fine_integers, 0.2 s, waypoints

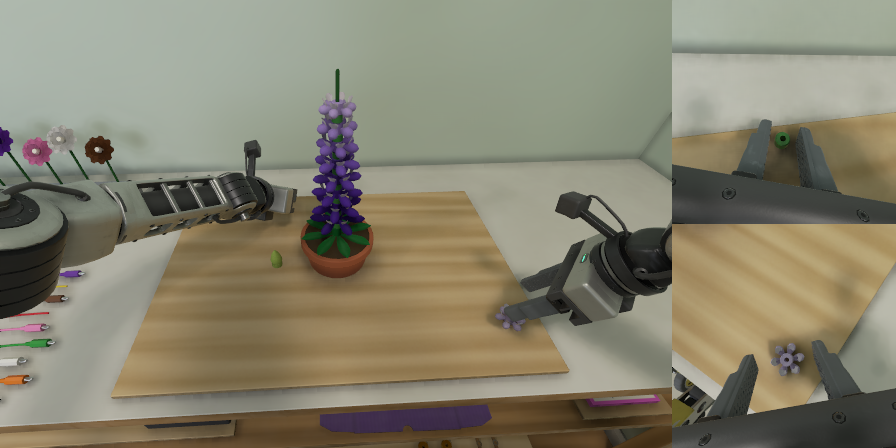R 341 -335 68, 38 28 -88, 60 -80 0, 57. L 704 -15 27, 71 -38 -59, -47 -88 0, 27. Base. Head -11 42. Camera 122 -16 460, 73 -14 -67, -19 -98 0
34083,-33516,6836,-27592,-9176,-6876,5658,70433,-1537,2744,25373,-6393,12967,2688,0,0,0,-1945,7337

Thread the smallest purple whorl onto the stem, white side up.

34080,-33509,6834,-27591,-9178,-6877,5658,70416,-1505,2589,25386,-6383,12961,2688,-2,5,-2,-1939,7335
